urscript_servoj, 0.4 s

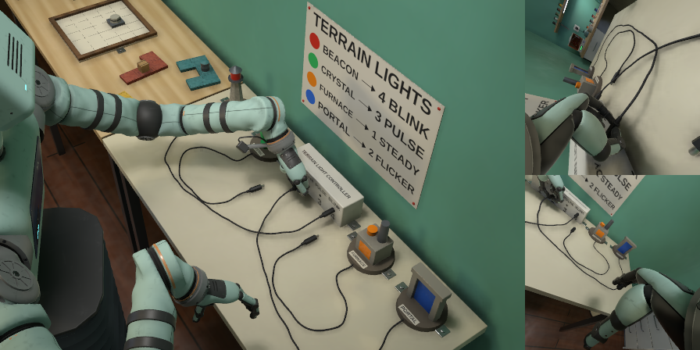R joints 53 72 -40 143 84 -110 112, 419 -207 127, 0 0 -100, 100 0 0, 81, tips 13 -10 103, 18 89 104, 3 90 105. L joints 53 28 -18 75 79 -86 -22, 636 152 28, 22 10 -97, -40 92 0, 2, tips 15 -28 90, 16 -48 92, 6 -37 55. Torso joints 202. Base. Camera 379 -807 1110, 12 68 -72, 99 -17 0
servoj([0.9239, 1.2570, -0.6987, 2.4996, 1.4641, -1.9163, 1.9501]) # right
rq_move(0) # right
set_thumb([0.013, -0.010, 0.103]) # right
set_index([0.018, 0.089, 0.104]) # right
set_middle([0.003, 0.090, 0.105]) # right
servoj([0.9235, 0.4826, -0.3073, 1.3135, 1.3798, -1.4929, -0.3859]) # left
rq_move(248) # left
set_thumb([0.015, -0.028, 0.090]) # left
set_index([0.016, -0.048, 0.092]) # left
set_middle([0.006, -0.037, 0.055]) # left
set_torso([0.202])
set_base([0.000, 0.000, 0.0000])

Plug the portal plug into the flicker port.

servoj([0.9247, 1.2548, -0.6998, 2.4967, 1.4638, -1.9166, 1.9487]) # right
servoj([0.9419, 0.4795, -0.3031, 1.2726, 1.3847, -1.4848, -0.4122]) # left
rq_move(255) # left
set_thumb([0.015, -0.031, 0.089]) # left
set_index([0.016, -0.044, 0.090]) # left
